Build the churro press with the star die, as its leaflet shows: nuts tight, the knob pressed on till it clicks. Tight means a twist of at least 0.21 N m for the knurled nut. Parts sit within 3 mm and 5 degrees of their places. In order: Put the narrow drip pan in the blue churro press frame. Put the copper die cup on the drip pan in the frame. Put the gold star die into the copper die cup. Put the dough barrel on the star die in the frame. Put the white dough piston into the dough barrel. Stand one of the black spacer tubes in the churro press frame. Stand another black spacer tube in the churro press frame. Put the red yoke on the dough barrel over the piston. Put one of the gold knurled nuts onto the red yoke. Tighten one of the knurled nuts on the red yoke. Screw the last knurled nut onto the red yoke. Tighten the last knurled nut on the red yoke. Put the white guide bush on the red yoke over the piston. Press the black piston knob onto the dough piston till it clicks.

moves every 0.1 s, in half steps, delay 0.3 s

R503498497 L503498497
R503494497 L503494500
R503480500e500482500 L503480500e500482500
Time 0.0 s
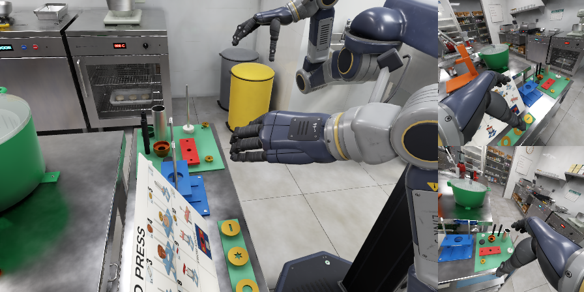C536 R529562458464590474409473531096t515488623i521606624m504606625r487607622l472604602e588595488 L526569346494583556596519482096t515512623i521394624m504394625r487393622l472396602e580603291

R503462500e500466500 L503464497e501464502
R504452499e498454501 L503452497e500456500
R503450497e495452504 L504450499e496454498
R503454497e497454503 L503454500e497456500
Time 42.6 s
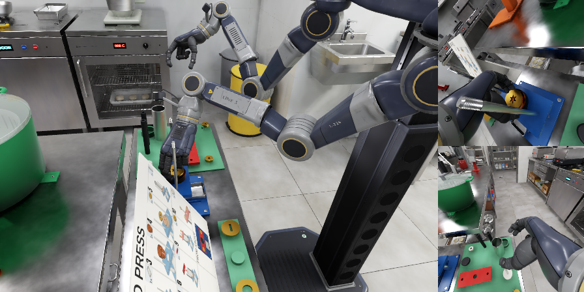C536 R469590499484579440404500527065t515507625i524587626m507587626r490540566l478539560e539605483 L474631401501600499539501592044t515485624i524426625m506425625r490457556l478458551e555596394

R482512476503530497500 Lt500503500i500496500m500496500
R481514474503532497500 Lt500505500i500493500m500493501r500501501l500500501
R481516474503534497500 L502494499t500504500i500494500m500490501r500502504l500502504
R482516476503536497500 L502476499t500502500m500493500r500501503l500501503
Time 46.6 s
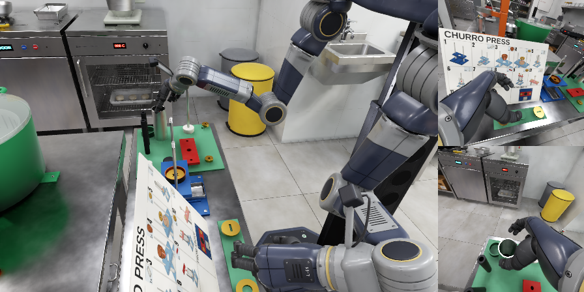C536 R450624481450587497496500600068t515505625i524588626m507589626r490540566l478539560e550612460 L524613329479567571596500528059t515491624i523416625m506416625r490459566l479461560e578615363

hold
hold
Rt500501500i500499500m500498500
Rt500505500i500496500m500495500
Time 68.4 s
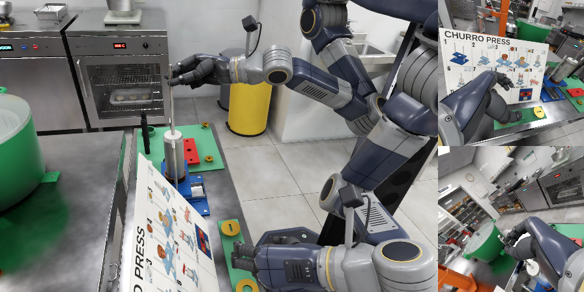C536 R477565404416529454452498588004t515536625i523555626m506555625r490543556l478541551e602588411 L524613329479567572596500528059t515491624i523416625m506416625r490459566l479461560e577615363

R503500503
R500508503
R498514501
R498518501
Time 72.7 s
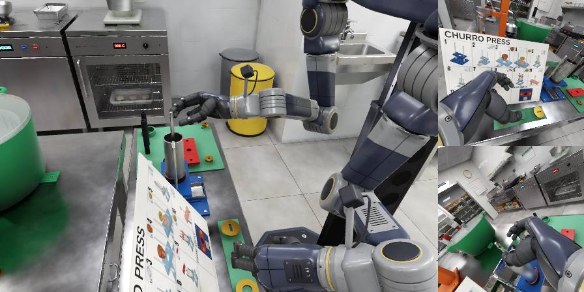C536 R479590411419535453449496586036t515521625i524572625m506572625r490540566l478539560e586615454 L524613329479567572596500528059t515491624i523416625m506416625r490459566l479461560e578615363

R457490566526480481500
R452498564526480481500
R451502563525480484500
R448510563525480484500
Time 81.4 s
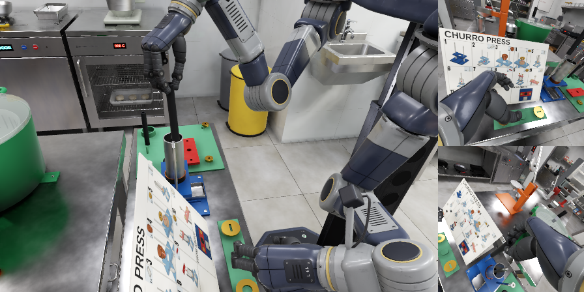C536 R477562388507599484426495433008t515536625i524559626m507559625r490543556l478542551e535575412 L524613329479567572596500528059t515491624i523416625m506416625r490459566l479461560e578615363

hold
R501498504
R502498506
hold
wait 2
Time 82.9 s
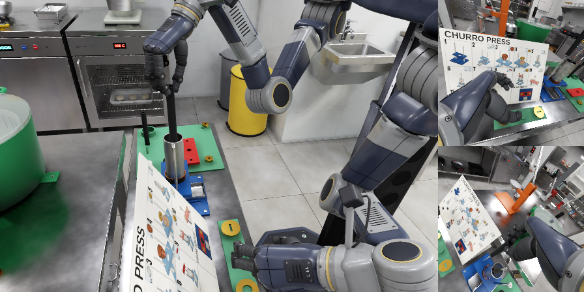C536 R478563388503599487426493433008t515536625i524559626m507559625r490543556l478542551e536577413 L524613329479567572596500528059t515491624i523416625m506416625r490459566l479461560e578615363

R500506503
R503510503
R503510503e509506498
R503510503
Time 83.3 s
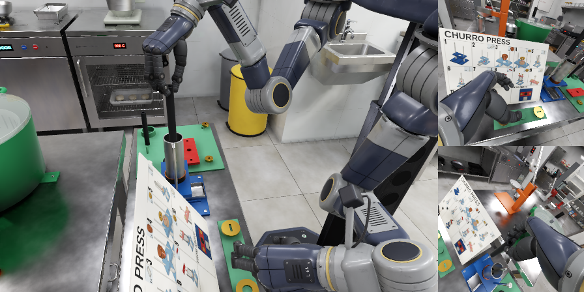C536 R477563388503599487426493433008t515536625i524559626m507559625r490543556l478542551e536577413 L524613329479567572596500528059t515491624i523416625m506416625r490459566l479461560e578615363

R503506503
hold
hold
R508502509497500503500
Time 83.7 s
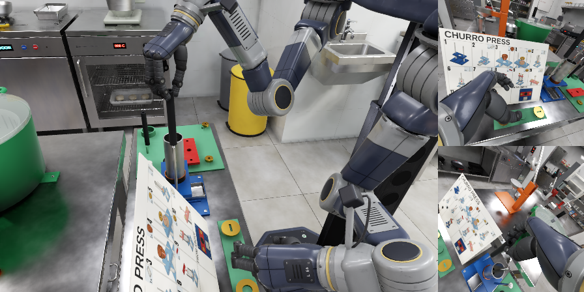C536 R477566388503599487426493433008t515536625i524559626m507559625r490543556l478542551e537579413 L524613329479567572596500528059t515491624i523416625m506416625r490459566l479461560e578615363

R512504514497500505500
R509506511
R504508505498500501500
R501512502
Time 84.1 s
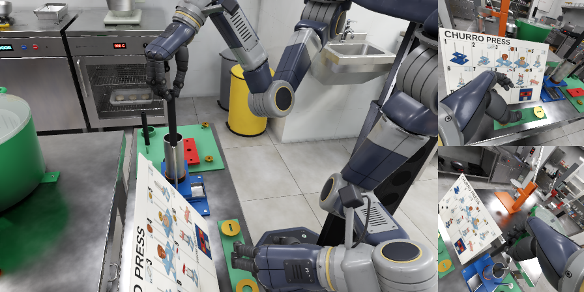C536 R478566390501599485426491433008t515536625i524559626m507559625r490543556l478542551e538581413 L524613329479567572596500528059t515491624i523416625m506416625r490459566l479461560e578615363

R501514502
R499516498502500499500
R497520497
R497524497503500497500
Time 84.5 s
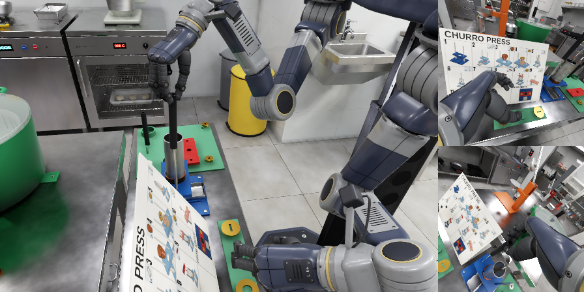C536 R478569390500599485426490433008t515535625i524559626m507559625r490543556l478542551e539582414 L524613329479567572596500528059t515491624i523416625m506416625r490459566l479461560e578615363

R497528497
R499534498
R501540502
R503548503
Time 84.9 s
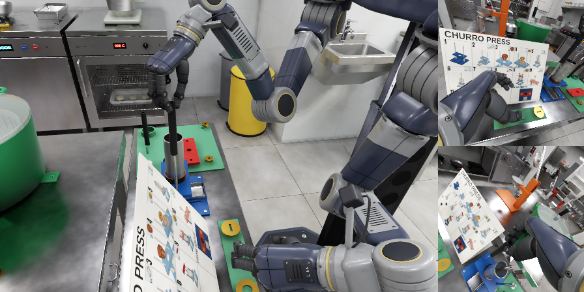C536 R477574388502599487426492433008t515536625i524559626m507559625r490543556l478542551e541586415 L524613329479567572596500528059t515491624i523416625m506416625r490459566l479461560e578615363

R503554503
R501556502
R501554502e526528515
R503556503e526526515
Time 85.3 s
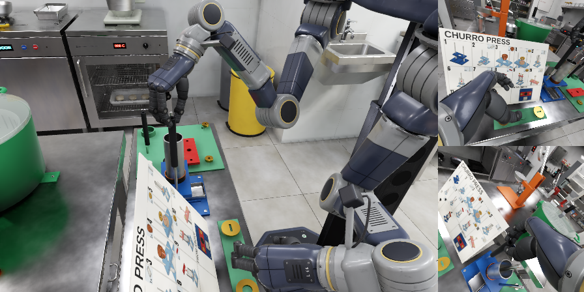C536 R477584388502599487426492433008t515536625i524559626m507559625r490543556l478542551e544591418 L524613329479567572596500528059t515491624i523416625m506416625r490459566l479461560e578615363

R503554503
R501544502
R501534502
R501528502t502517494m499491495
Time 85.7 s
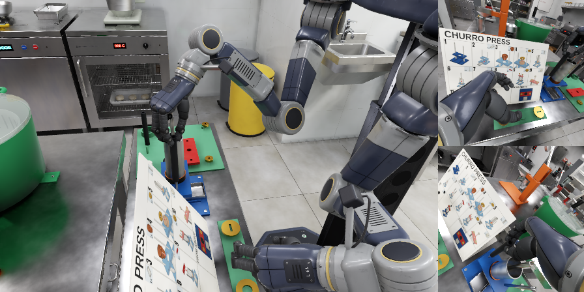C536 R477596388502599487426492433008t515536625i524559626m507559625r490543556l478542551e550597422 L524613329479567572596500528059t515491624i523416625m506416625r490459566l479461560e578615363

R501522502
R503510503
R503502503
hold
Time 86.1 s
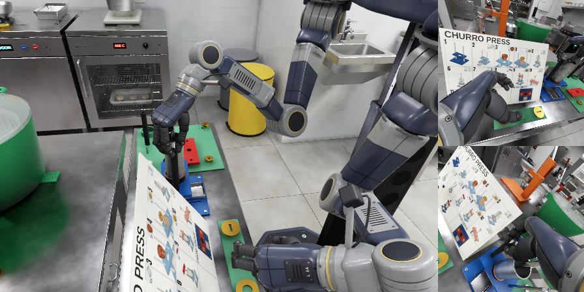C536 R477605388502599487426492433008t515535625i524559626m506558625r490543556l478542551e554602426 L524613329479567572596500528059t515491624i523416625m506416625r490459566l479461560e578615363

hold
Rt501513496i499492497m500494497
Rt500504499i500497499m500498499
R501498502t500499500i500501500m500501500
Rt500498500i499502500m500502500
Rt500497500i499503500m500503500
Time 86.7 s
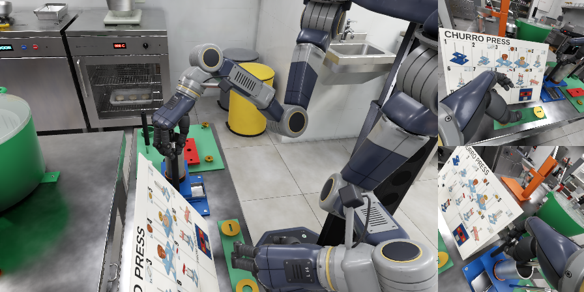C536 R477605388502599487426492433008t515535625i524559626m506558625r490543556l478542551e554602426 L524613329479567572596500528059t515491624i523416625m506416625r490459566l479461560e578615363

Rt500496500i499504500m500504500
Rt500492500i500508500m500509500r500498504l501498504
Rt500494499i500505499m500506500l500499503
Rm500503500r500498507l501498506
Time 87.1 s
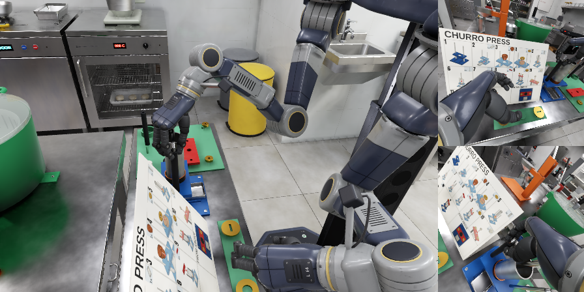C536 R477605388502599487426492433014t515532625i523562626m506561625r490543556l478542551e554602426 L524613329479567572596500528059t515491624i523416625m506416625r490459566l479461560e578615363

Rr500500504
Rr500500504l500500503
Rr500500502l500500502
Rr500500502l500500502
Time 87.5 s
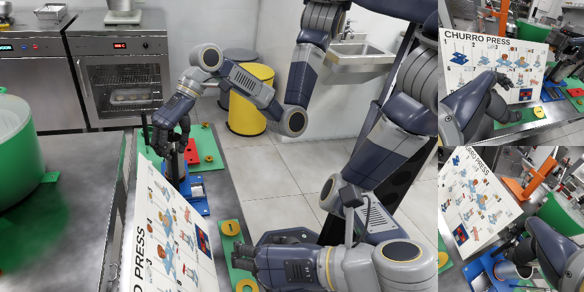C536 R477605388502599487426492433026t515526624i523568625m506568625r490541561l478540555e554602426 L524613329479567572596500528059t515491624i523416625m506416625r490459566l479461560e578615363

Rr500500502
R503496500
R506482492r500499501l501500501
R511464482
R515446477500502500500
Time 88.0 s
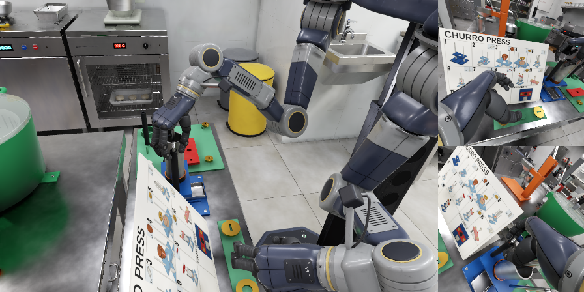C536 R477605388502599487426492433026t515526624i523568625m506567625r490541565l478539559e554602426 L524613329479567572596500528059t515491624i523416625m506416625r490459566l479461560e578615363

R516434481499508498500
R508422506497520500500
R498416538497532500500e481464469
R488430569497536500500
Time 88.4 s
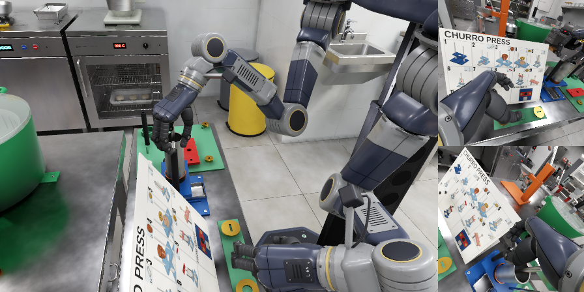C536 R480594384502599486424492435026t515526624i523568625m506567625r490540566l479539560e552598421 L524613329479567572596500528059t515491624i523416625m506416625r490459566l479461560e578615363

R479452589499536498500
R471470598497536497500
R467482600496536498500
R465496601497536500500
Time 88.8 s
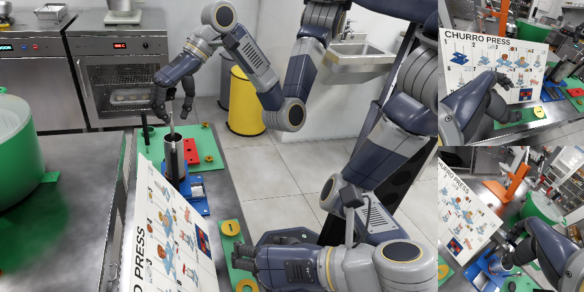C536 R478580394498599484412491454026t515526624i523568625m506567625r490540566l479539560e549593417 L524613329479567572596500528059t515491624i523416625m506416625r490459566l479461560e578615363

R462504601500536500500e477498517
R461512599499536498500
R461518596497536500500
R461526596497536500500
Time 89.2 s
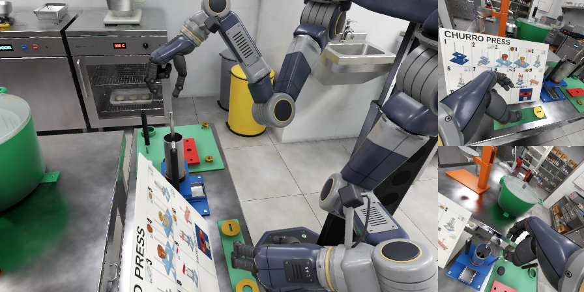C536 R469578418494598483402492484026t515526624i523568625m506567625r490540566l479539560e541591421 L524613329479567572596500528059t515491624i523416625m506416625r490459566l479461560e578615363

R461530593499536498500
R459534590499536498500
R458542586497536500500
R458548583498536501500e496510520
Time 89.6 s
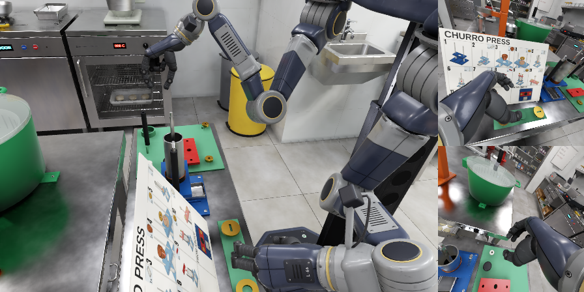C536 R460583439491598483401493511026t515526624i523568625m506567625r490540566l479539560e536592426 L524613329479567572596500528059t515491624i523416625m506416625r490459566l479461560e578615363

R458552580498536501500e496508517
R459560572497536500500
R459566566497536500500
R463568552498532501500
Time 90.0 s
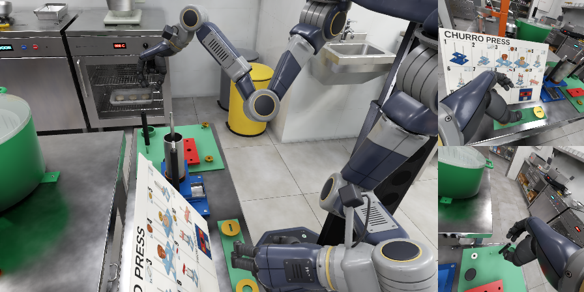C536 R450594458487598484408494538026t515526624i523568625m506567625r490540566l479539560e534594431 L524613329479567572596500528059t515491624i523416625m506416625r490459566l479461560e578615363

R472564537500528500500
R483552520500520500500
R491536508501512502500
R497518500
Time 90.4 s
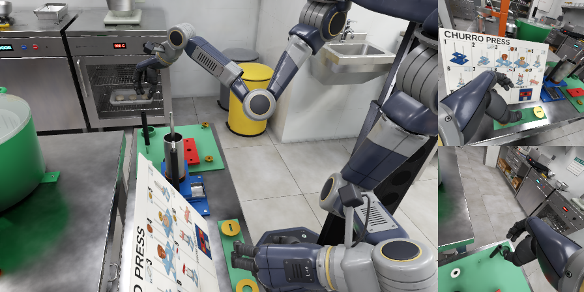C536 R441609470485598486420496560026t515526624i523568625m506567625r490540566l479539560e534596435 L524613329479567571596500528059t515491624i523416625m506416625r490459566l479461560e578615363

hold
hold
hold
hold
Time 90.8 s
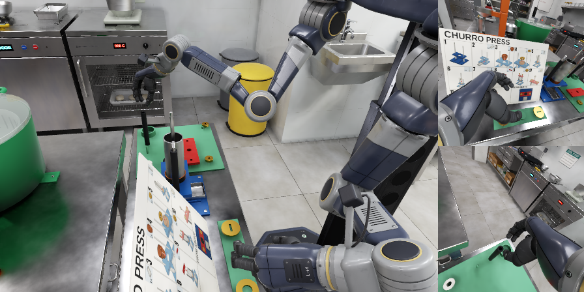C536 R440614471483598487423495564026t515526624i523568625m506567625r490540566l479539560e535597436 L524613329479567571596500528059t515491624i523416625m506416625r490459566l479461560e578615363

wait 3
R502506499t500495500i501505500m500505500
R500516497
R500518497
R500518497498500501500
R499528496
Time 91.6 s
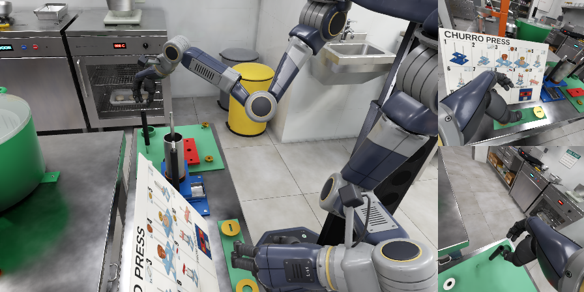C536 R440615470484598487423495564033t514522624i524571625m506571625r490540566l479539560e536598436 L524613329479567571596500528059t515491624i523416625m506416625r490459566l479461560e578615363

R498536494
R498532494
R499522496
R502512499
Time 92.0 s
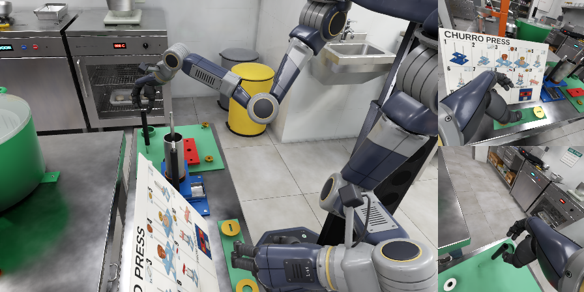C536 R439621469483598487423496564036t514521624i524573625m506572625r490540566l479539560e538599436 L524613329479567571596500528059t515491624i523416625m506416625r490459566l479461560e578615363

hold
hold
hold
Rt501504500i500496500m500495500
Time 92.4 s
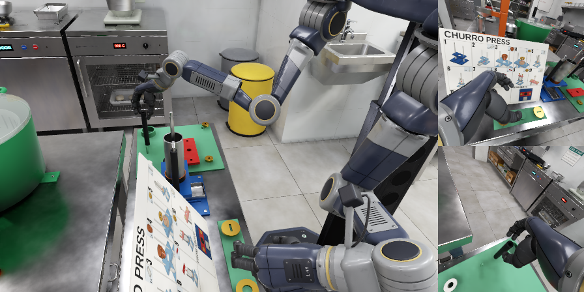C536 R439625468483598487423496564036t514521624i524573625m506572625r490540566l479539560e539601437 L524613329479567571596500528059t515491624i523416625m506416625r490459566l479461560e578615363

hold
Rt500504500m500495500
Rt500503500i500496500m500495500
Rt500503500m500495500
Ri500496500m500495500
Rt500503500i500496500m500495500
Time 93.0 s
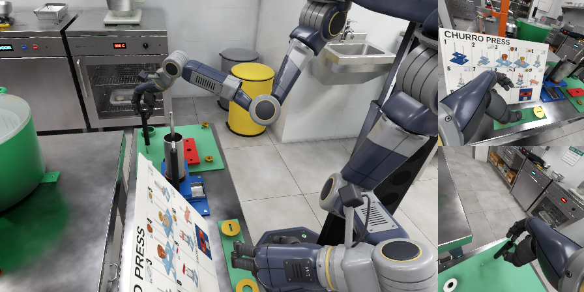C536 R439625468483598487423495564028t515525624i524569625m506567625r490540566l479539560e539601437 L524613329479567571596500528059t515491624i523416625m506416625r490459566l479461560e578615363

Rt500503500m500495500
Rt500503500i500496500m500495500
Rt500503500i500496500m500495500
Rt500504500m500495500
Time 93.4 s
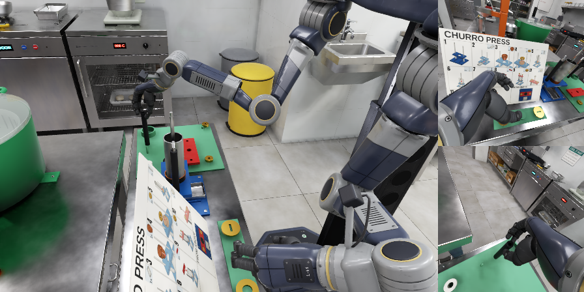C536 R439625468483598487423495564019t515528624i524564625m506561625r490540566l479539560e539601437 L524613329479567571596500528059t515491624i523416625m506416625r490459566l479461560e578615363

Rt500499500i499496500m500500499
Ri500496500m500501499
Ri500496500
Ri500496500
